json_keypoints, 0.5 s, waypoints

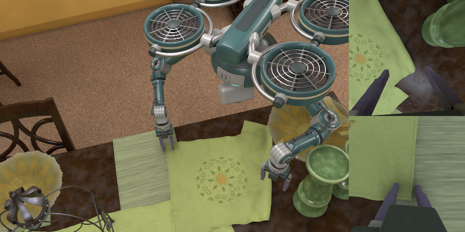R 357 -221 17, 21 18 -96, 64 -77 0, 36. L 356 316 209, 0 0 -100, 0 100 0, 80. Camera 976 459 1510, -43 -41 -80, -56 82 -12
{"right": {"points": [332.0, -242.2, 132.6, 338.6, -199.6, 17.1, 374.7, -242.5, 17.0]}, "left": {"points": [355.9, 315.9, 329.1, 355.9, 365.8, 209.1, 355.9, 265.8, 209.1]}}

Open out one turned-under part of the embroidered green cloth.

{"right": {"points": [333.7, -244.3, 130.5, 349.9, -213.0, 15.0, 367.8, -234.3, 15.0]}, "left": {"points": [355.7, 316.0, 329.2, 355.7, 366.0, 209.2, 355.7, 266.0, 209.2]}}
